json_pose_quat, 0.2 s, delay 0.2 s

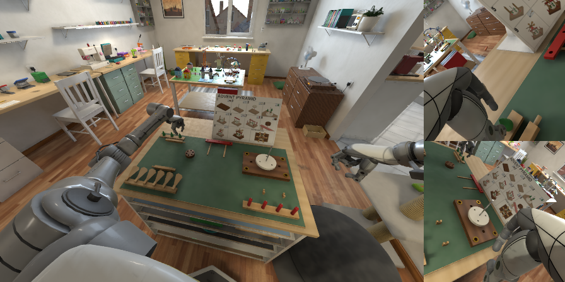R 602 -222 242, 0 0 -100, 60 80 0, 6, tips 17 35 123, 18 67 124, 7 47 80, -11 44 71. L 693 583 71, 1 0 -100, -99 17 -1, 15, tips 15 -29 134, 17 -73 135, 7 -47 81, -11 -43 71. Base. Camera 130 40 648, 66 35 -66, 47 -88 0
{"right": {"position": [0.602, -0.222, 0.242], "rotation": [0.002, 0.319, 0.948, 0.000], "gripper": 0.006, "thumb": [0.017, 0.035, 0.123], "index": [0.018, 0.067, 0.124], "middle": [0.007, 0.047, 0.080], "ring": [-0.011, 0.044, 0.071]}, "left": {"position": [0.693, 0.583, 0.071], "rotation": [0.003, -0.643, 0.766, -0.003], "gripper": 0.015, "thumb": [0.015, -0.029, 0.134], "index": [0.017, -0.073, 0.135], "middle": [0.007, -0.047, 0.081], "ring": [-0.011, -0.043, 0.071]}, "base": [0.000, 0.000, 0.000]}

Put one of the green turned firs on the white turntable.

{"right": {"index": [0.018, 0.066, 0.124]}, "left": {"position": [0.693, 0.583, 0.042], "rotation": [0.012, -0.641, 0.767, -0.005], "thumb": [0.015, -0.028, 0.134], "middle": [0.006, -0.047, 0.081], "ring": [-0.011, -0.043, 0.072]}}
